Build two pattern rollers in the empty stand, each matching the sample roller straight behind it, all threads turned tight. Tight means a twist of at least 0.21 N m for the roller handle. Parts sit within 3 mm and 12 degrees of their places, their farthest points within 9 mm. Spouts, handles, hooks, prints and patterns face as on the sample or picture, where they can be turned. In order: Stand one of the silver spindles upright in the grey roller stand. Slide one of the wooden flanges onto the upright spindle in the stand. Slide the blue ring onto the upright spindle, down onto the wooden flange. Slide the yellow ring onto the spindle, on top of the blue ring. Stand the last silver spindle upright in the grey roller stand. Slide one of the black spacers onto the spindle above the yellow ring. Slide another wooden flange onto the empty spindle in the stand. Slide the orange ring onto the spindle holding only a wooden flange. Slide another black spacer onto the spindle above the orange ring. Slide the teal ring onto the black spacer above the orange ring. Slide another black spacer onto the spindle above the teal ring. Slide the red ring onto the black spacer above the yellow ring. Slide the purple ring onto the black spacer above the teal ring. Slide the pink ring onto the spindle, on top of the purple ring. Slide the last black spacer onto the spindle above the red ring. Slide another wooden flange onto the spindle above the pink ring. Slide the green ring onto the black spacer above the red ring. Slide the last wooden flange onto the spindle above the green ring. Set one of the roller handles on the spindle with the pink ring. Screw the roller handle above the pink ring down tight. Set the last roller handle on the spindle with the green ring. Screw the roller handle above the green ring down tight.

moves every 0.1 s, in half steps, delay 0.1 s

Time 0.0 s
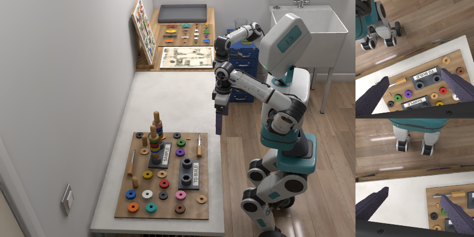C538 R546768649500600500470500405128e592715706 L538753559500600500469500405128e600711525

hold
R500496500 L500496500
R500482500e500482500 L500482500e500482500
R500466500e500464500 L500466500e500464500
R500454500e500456500 L500454500e500456500
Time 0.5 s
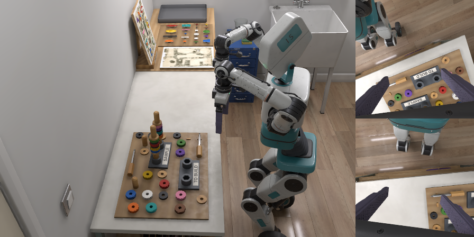C538 R546765649500600500470500405128e592713706 L538750559500600500469500405128e600710525

R500448500e500456497 L500448500e499456504
R500450500e500458497 L500450500e500456503
R500458500e500458500 L500458500e500458500
R500462500e500458500 L500460500e500458500
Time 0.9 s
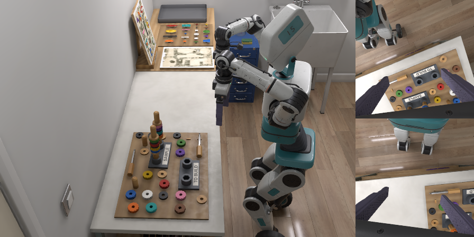C538 R546754649500600500470500405128e592704706 L538739559500600500469500405128e600700526

R500462500e500458500 L500462500e501460498
R500466500e499460502 L500466500e500462497
R500476500e499466504 L500478500e499468494
hold
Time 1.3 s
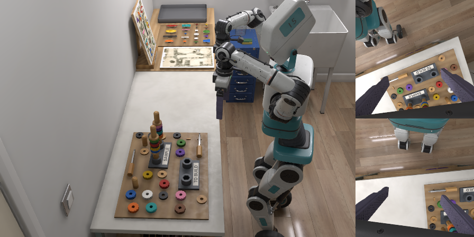C538 R546746649500600500470500405128e592693706 L538731559500600500469500405128e600689525

hold
hold
hold
hold
R500500500
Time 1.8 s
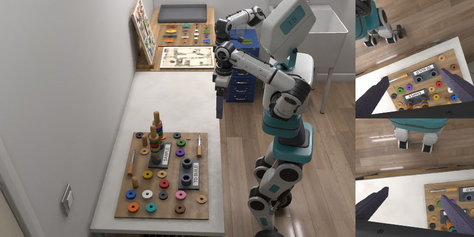C538 R546746649500600500469500405128e592692706 L538731559500600500469500405128e600689525

R497502500
R490504499497498503500
R482508500496496507500
R474510499495496509500
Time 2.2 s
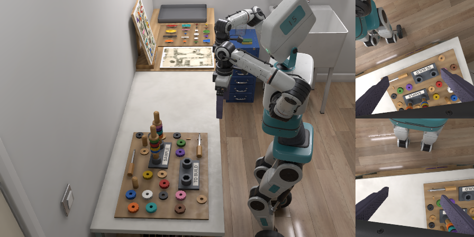C538 R544747649498600499470499404128e592693707 L538731559500600500469500405128e600689525

R467514499494494510500e489518517
R457516498493492515500e485524524
R450518497490490518500e485526527
R446518496488490521500e487528531
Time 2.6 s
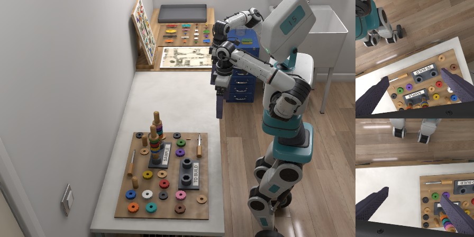C538 R536750648489599494476491403128e590696710 L538731559500600500469500405128e600689525

R439518496487488525500e487532534
R431516495487486528500e486536535
R427512494487484531500e485542537
R424508491486484535500e486546538
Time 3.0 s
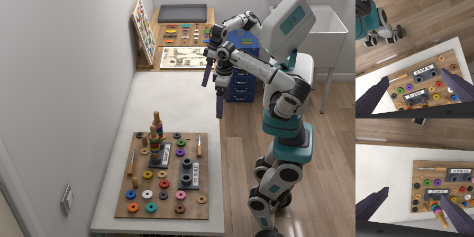C538 R522754647472594482489478403128e587703717 L538731559500600500469500405128e600689525

R423502493485482540500e490552544
R423494493484482544500e493556546
R424482494486482548500e496558546
R428470492488482552500e499556541
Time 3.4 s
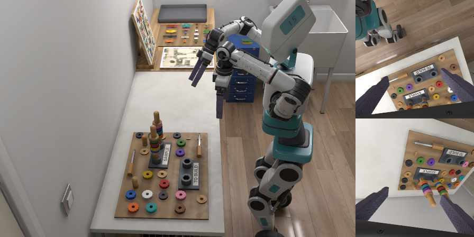C538 R505753645448579467510467406128e584714726 L538731559500600500469500405128e600689525

R437456489491482555500e502550535
R447440482494482560500
R462422471497480563500
R481410458499478564500e504514511
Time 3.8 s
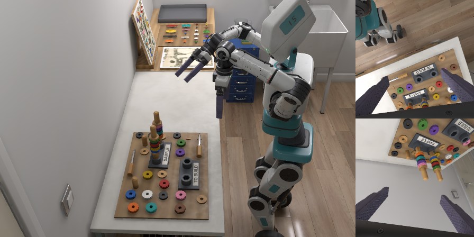C538 R492742642426549453538472412128e584725733 L538731559500600500469500405128e600689525

R502400442500474565500e503504505
R528402427503468565500e502498501
R555408418509464565500e502496501
R578420416510460563500e502498501
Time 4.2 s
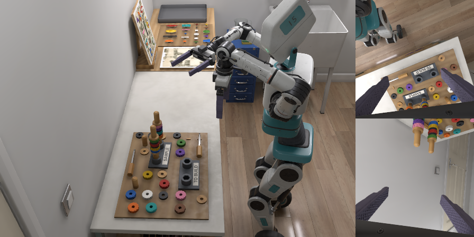C538 R495721628424512436564498423128e584726735 L538731559500600500469500405128e600689525

R595434421513456563500e503502505
R605452434517456561500e505506509
R608466452520458561500e508506512
R605480471522460560500
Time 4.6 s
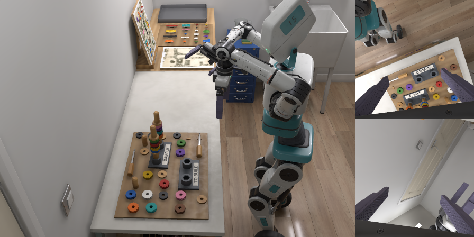C538 R517708612448490415576539449128e585725736 L538731559500600500469500405128e600689525

R600498487527464559500
R588516501529468558500e515518526
R579538509533472557500e514522524
R566562518539476553500e515520523
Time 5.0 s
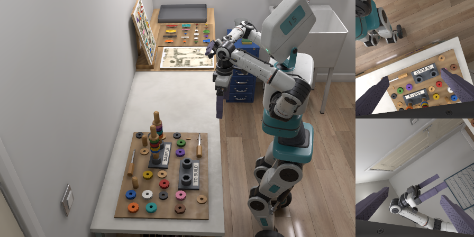C538 R538710610476492403559578480128e589727740 L538731559500600500469500405128e600689525

R551578527546480551500e518516523
R533590538550484547500e517512520
R516600550552488544500e517514520
R498604561553492542500e519514521
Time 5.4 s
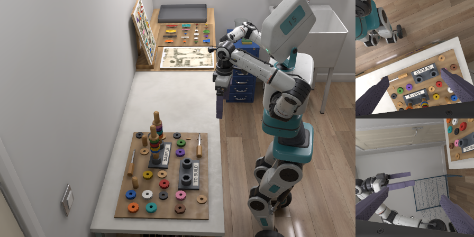C538 R547727617488520403526595516128e592731745 L538731559500600500469500405128e600689525

R482604574554498538500e519512518
R471596585555502533500e518506515
R459588596555506531500e518506515
R451578605555512528500e517508514
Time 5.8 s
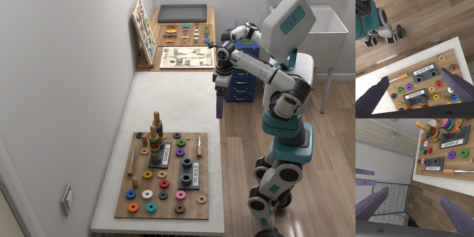C538 R543749634479553418499584554128e597734750 L538731559500600500469500405128e600689525

R448566613553516526500e517510514
R445552618550518524500e517504511
R448540621549520520500e517502511
R451528621544522519500e515506510
